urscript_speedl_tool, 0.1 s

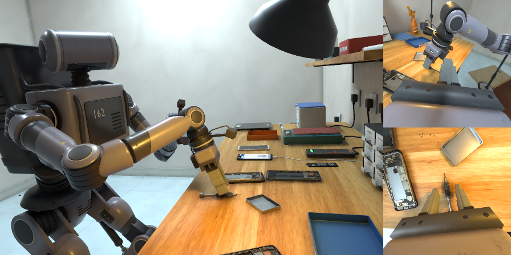R 59 304 718, 34 94 -5, -15 0 -99, 40. L -36 190 836, 20 15 -97, -98 1 -20, 0. Camera 339, -2 18 98, 100 9 0

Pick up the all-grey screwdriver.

speedl(in_tool([-0.011, 0.007, 0.012, 0.00, 0.00, 0.00]), a=5) # right
rq_move(168) # right
speedl(in_tool([0.000, 0.000, 0.000, 0.00, 0.00, 0.00]), a=5) # left
rq_move(255) # left
